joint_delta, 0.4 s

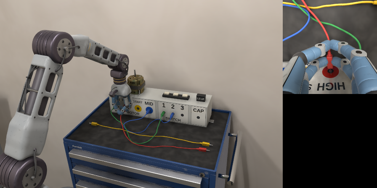R joints 8 29 94 0 58 -97, 855 -77 55, -1 0 -100, 1 100 0, 0, tips 19 -3 146, 18 6 148, -18 10 145, -18 -11 146. Torso joints 402. Camera -199 -690 737, 81 39 -44, 40 -91 -6

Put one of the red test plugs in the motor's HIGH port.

R498513477500509502501t500535472i500450452m500453462r500549460
